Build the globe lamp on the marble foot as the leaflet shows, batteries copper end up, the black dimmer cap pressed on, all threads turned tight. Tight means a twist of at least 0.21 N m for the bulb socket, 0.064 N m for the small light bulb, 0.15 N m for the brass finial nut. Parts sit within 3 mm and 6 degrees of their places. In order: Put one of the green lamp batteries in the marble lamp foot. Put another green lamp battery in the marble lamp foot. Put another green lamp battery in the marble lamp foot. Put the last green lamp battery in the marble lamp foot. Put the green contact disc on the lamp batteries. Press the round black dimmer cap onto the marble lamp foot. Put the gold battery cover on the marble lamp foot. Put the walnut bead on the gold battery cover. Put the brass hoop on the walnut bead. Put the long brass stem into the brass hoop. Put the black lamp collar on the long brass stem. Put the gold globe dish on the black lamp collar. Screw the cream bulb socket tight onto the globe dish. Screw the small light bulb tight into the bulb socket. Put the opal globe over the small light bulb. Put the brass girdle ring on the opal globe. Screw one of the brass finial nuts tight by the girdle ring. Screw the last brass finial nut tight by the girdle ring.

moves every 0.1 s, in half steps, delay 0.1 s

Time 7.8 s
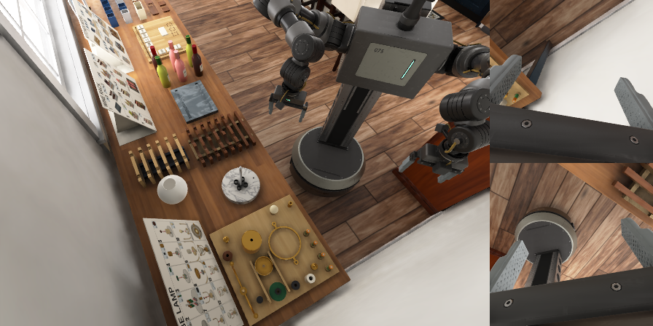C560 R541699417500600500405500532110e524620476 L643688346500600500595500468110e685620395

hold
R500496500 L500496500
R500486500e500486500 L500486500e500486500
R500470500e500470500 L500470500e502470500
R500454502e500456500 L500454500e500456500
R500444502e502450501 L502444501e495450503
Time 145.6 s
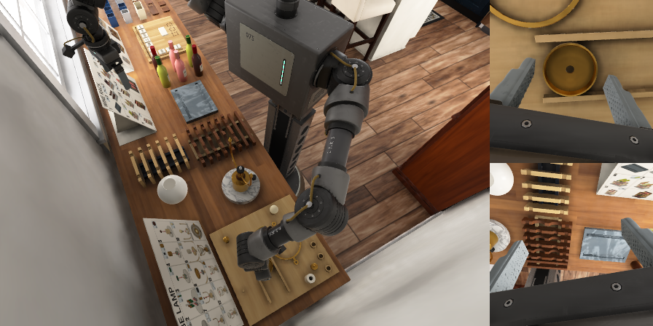C560 R394656421500600500428500569110e403577482 L519761287520598504521500402081e546650303

L500526500e500530508
L500512500
hold
hold
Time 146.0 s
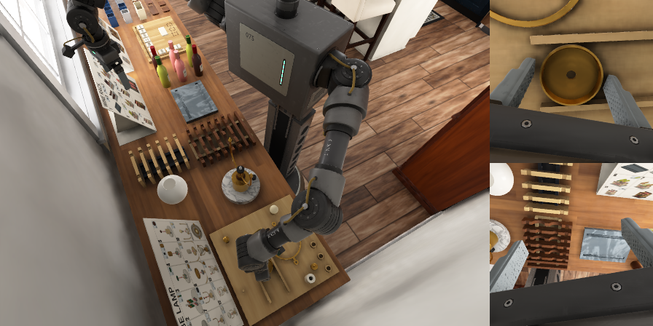C560 R394656421500600500428500569110e403576482 L519766287520598504521500402081e546655304

L500500500500500500460
L500500500500500500460
L500500500500500500460
L500500500500500500460
L500500500500500500490
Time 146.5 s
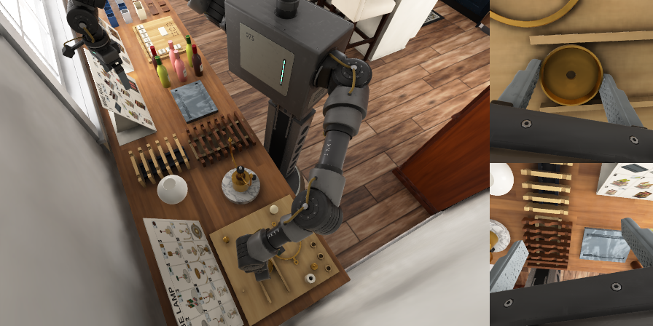C560 R394656421500600500428500569110e403576482 L519766287520598504521500402069e546656304

L500500500500500500490
L500500500500500500490
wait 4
L500488500
L500472500
L500444500
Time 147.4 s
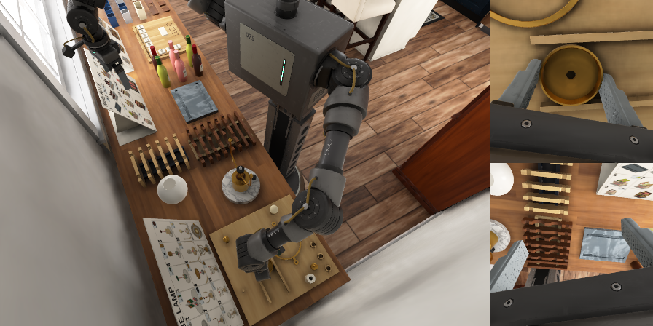C560 R394656421500600500428500569110e403576482 L519764287520598504521500402068e546655304

L496424507
L480416528500502500500
L459420553502506500500e490444494
L445426569502508500500
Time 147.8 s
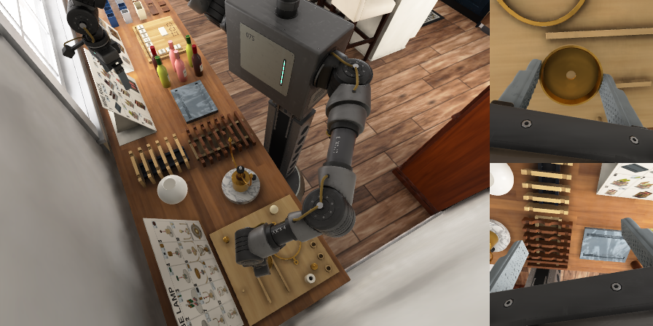C560 R394656421500600500428500569110e403576482 L517750290520598503520499402068e550646301

L438430577501508498500
L437432579500508498500e451458512
L437434579500508500500e442444516
L441436578502508500500e439440521
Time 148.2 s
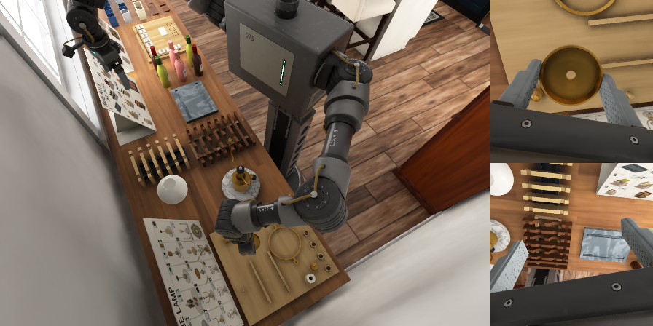C560 R393656421500600500428500569110e403577482 L505736305520598502514499401068e543637302

L444436584502508500500e439440527
L448440589502508500500e440448531
L453444594500510500500e444450532
L461450600500510500500e440450539
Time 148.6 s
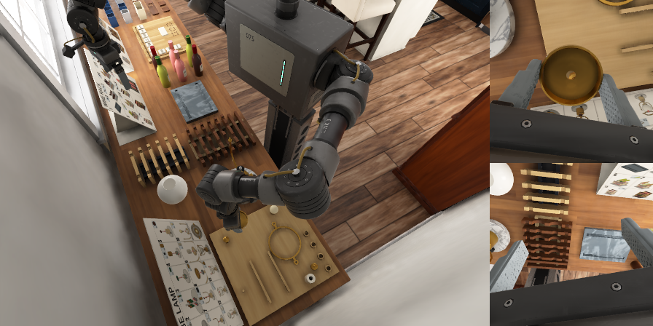C560 R394656421500600500428500569110e403577482 L494724322521598501509500400068e531625307

L468454607500508500500e442454541
L477460610502508500500e444466542
L484466613502508500500
L491470613502508500500
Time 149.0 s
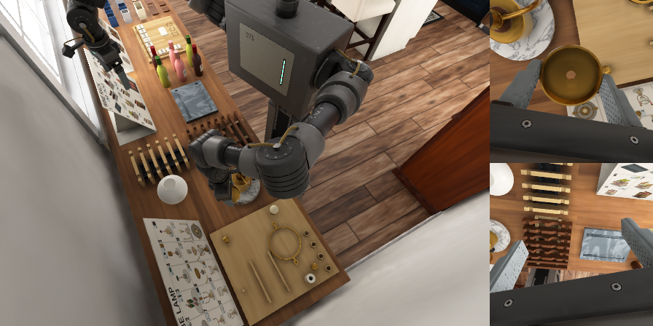C560 R394656421500600500428500569110e403576482 L488715343520598500502499400068e520616315

L494474613500508500500e445474553
L506486610500508500500e444474557
L520498598500508500500e453484551
L535518568502506500500
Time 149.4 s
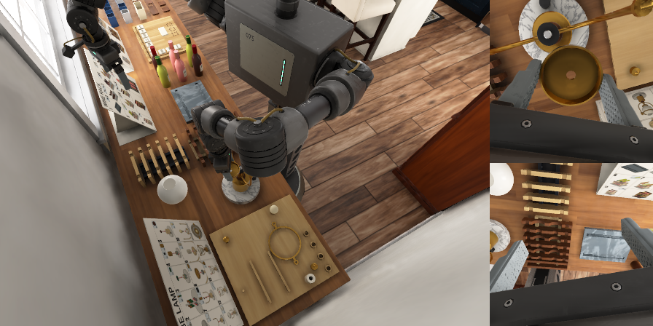C560 R394656421500600500428500569110e403577482 L488711366520598498497499400068e509612325

L546530536
L540530511
L527522500
hold
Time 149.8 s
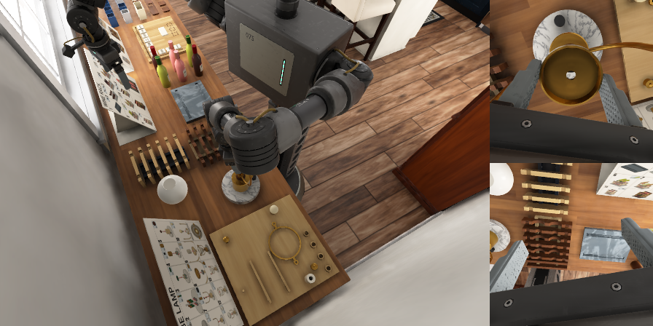C560 R394656421500600500428500569110e403577482 L496716372520598499495500400068e505615328

L504504501
hold
hold
hold
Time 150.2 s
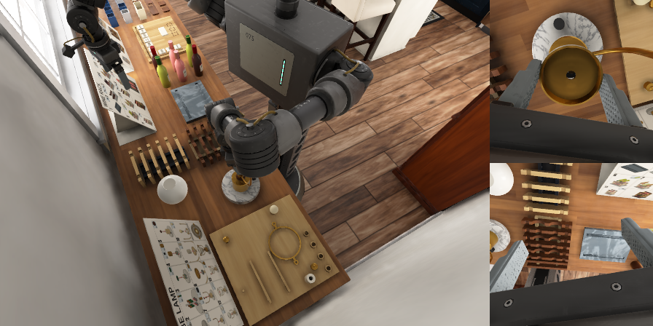C560 R393656422500600500428500569110e403577482 L497717373521598499495500400068e506617327

L501500498502500500500
L501504498504500499500
L500506500506500499500
L500508500
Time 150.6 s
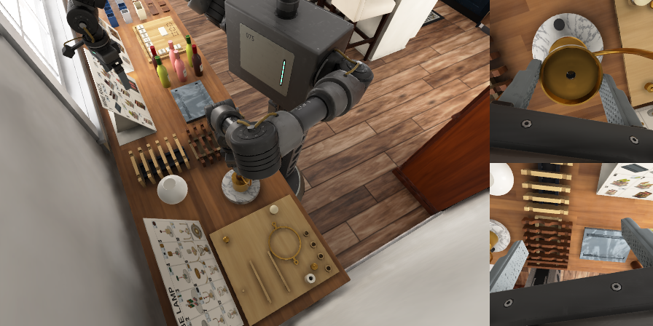C560 R394656421500600500428500569110e403577482 L497718372521598500495501400068e506617327

L500510500504500499500
L500510500504500501500
L500510500504500501500
L502510500504500501500
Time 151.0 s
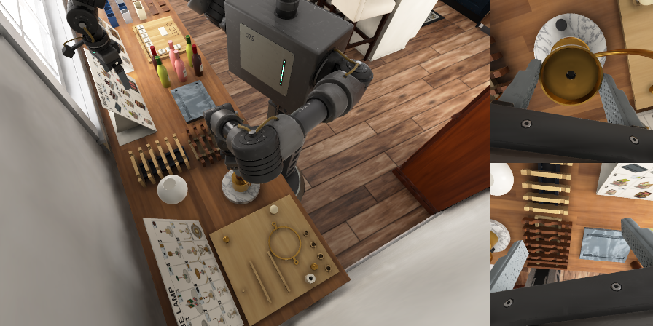C560 R394656422500600500428500569110e403577482 L497720372521598503495504400068e507620325

L502510500504500499500
L500510498504500499500
L500510498
L500510500
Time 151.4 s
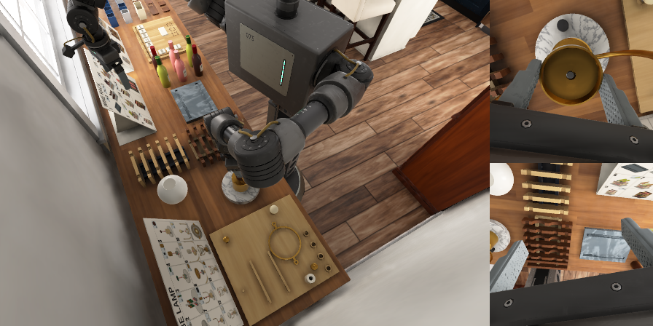C560 R394656421500600500428500569110e403577482 L497722372522597506495507400068e509622324

L500510498
L500510500
L500510500496500501500
L500510500488500501500
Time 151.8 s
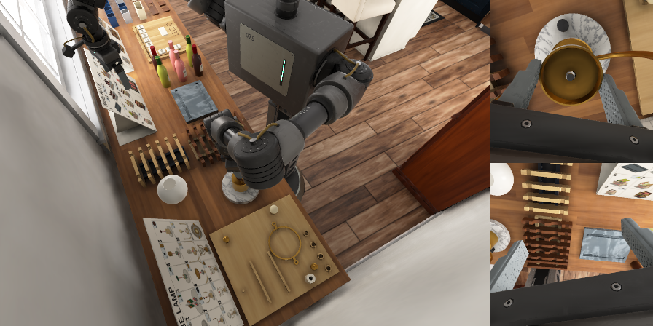C560 R394656421500600500428500569110e403577482 L497724372522597506495507400068e509624323

L500506502486500501500
L500502502490500500500
hold
L500500500
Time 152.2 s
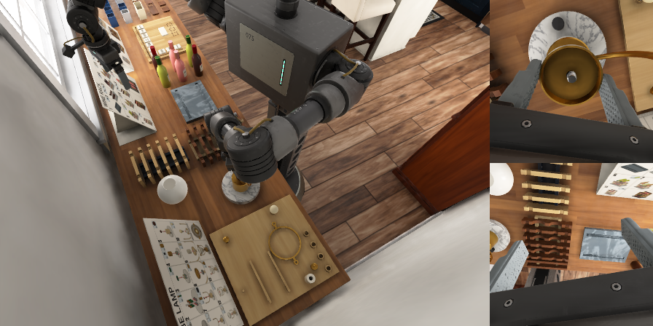C560 R393656422500600500428500569110e403577482 L497725372521598498495499400068e505624327

hold
hold
L500500500500500500511
hold
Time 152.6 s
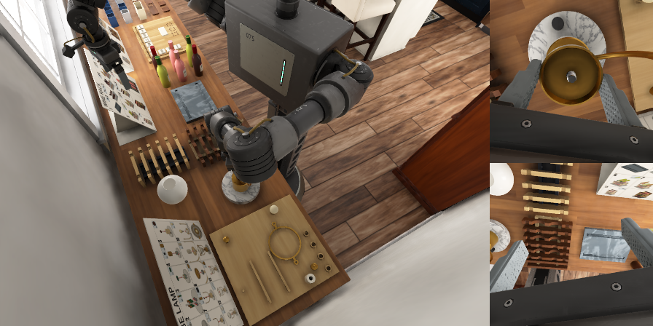C560 R394656421500600500428500569110e403577482 L497725372521598499495500400068e504624327

hold
hold
L500494500
L494484499
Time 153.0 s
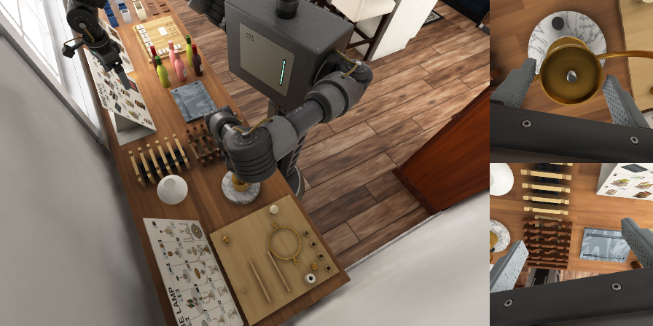C560 R394656421500600500428500569110e403577482 L497725372521598499495500400079e504624327

L487464497
L477440491e508442500
L484434467500498502465e529436483
L498450433501496504500e554450460
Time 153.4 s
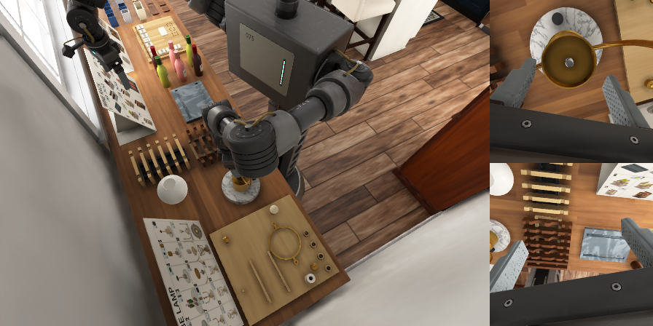C560 R394656421500600500428500569110e403577482 L494716371521598499495500400079e505618328

L518478405501494504500e576474438
L531500392499494504500e583492435
L535510389499492506500e588500437
L535512391499492506500
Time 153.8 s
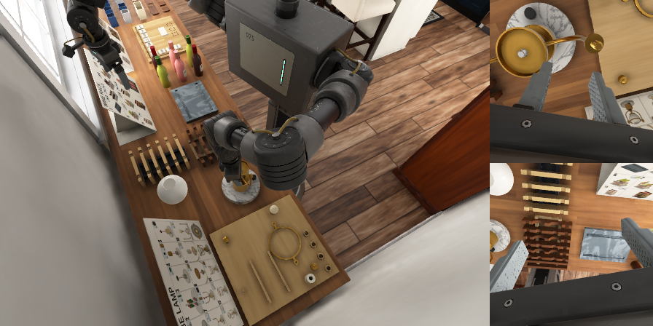C560 R394656421500600500428500569110e403577482 L497713352518598500499500400044e518611317

L536514394499494506500
L540516395499494506500
L547522398499494504500
L550526399499492504500e585512467
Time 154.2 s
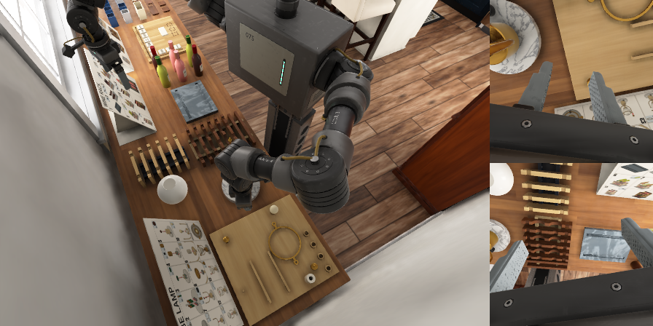C560 R393656422500600500428500569110e403577482 L504716331514599501504500400044e537613306

L553530403499492506500e589526470
L557532404498492507500e600538470
L562536409498494507500
L566538414497494505500
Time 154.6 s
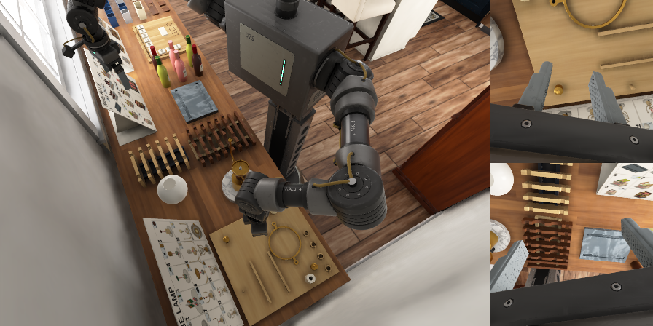C560 R394656421500600500428500569110e403577482 L513721314510599501508500400044e555618299

L569544419499492504500e588544489
L570546423499492506500e591546492
L573548427498494507500e592556498
L573550429498494507500e579546501
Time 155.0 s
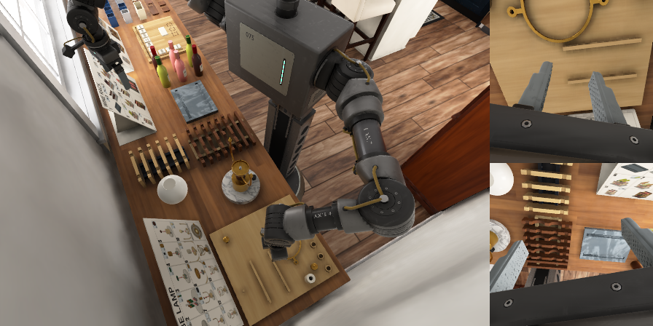C560 R394656421500600500428500569110e402576482 L528730295506600501514501401044e573627297

L578552430497492505500
L573548429497492505500
L577548436499494504500
L579548446499494504500
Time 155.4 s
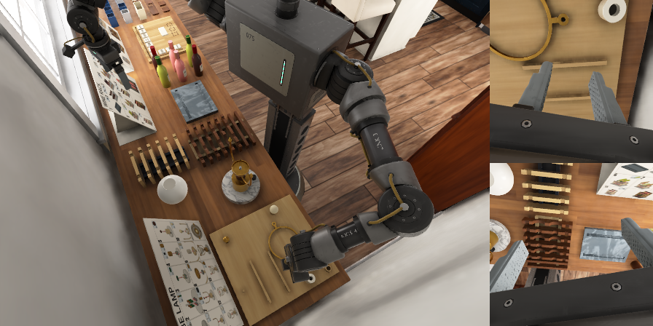C560 R394656421500600500428500569110e403577482 L543741281502600500518500402044e587634297

L575542463499496504500
L568536483
L553524497
L538516503
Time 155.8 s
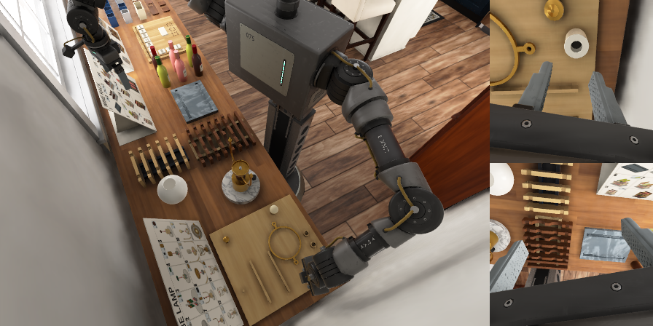C560 R394656421500600500428500569110e403577482 L558749275500600501520501402044e596639299

L519508504
hold
L500500502
hold
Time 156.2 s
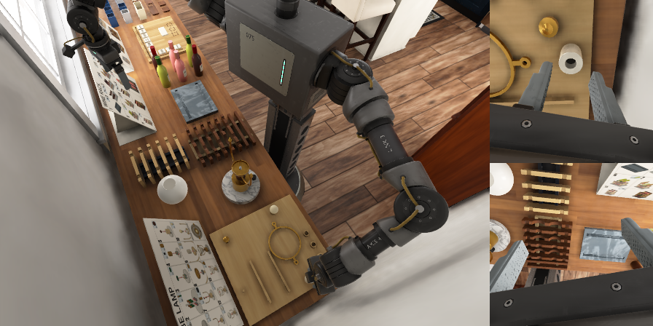C560 R394656421500600500428500569110e403577482 L561750275500600500520500402044e600640300

hold
L500512500
L500526500
L500544500
L500554500
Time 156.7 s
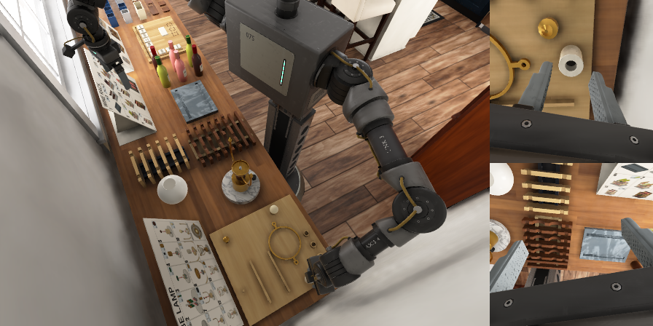C560 R394656422500600500428500569110e403577482 L561752275500600500520500402044e599641300

L500548500
L500532500
L500514500498498500500
L500504502
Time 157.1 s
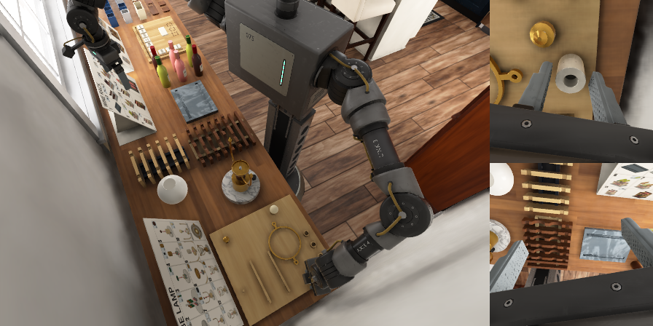C560 R394656421500600500428500569110e403577482 L561762275500600500520500402044e596647300

hold
L500500500500500500460
L500500500500500500460
L500500500500500500460
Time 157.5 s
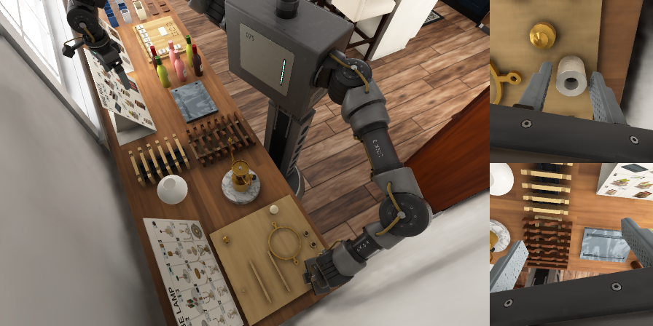C560 R394656422500600500428500569110e403577482 L561762275500600500521500402040e596647300

hold
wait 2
L500488500
L500472500
L500448500
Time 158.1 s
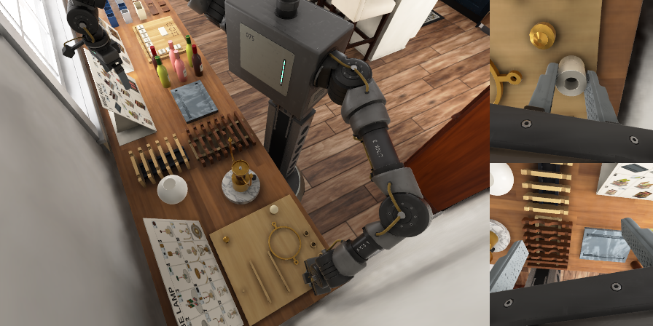C560 R394656421500600500428500569110e403577482 L561762275500600500521500402031e596647300

L495430503500502500500
L467424518500504500500
L440430533500508500500
L416440543502510500500
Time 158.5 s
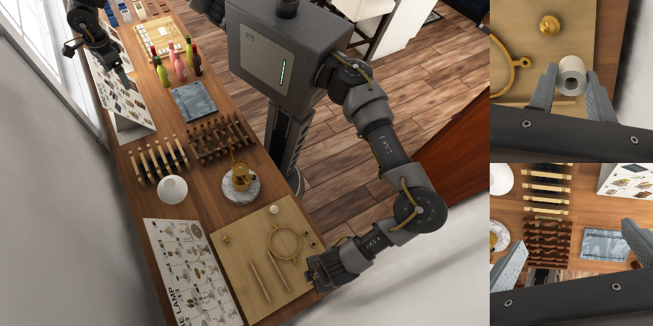C560 R394656421500600500428500569110e403577482 L559750277500600499520499402031e600641301

L407448547502512500500
L405452550502512500500e441478486
L405452550500512500500e435474487
L405450550500512500500e429476488
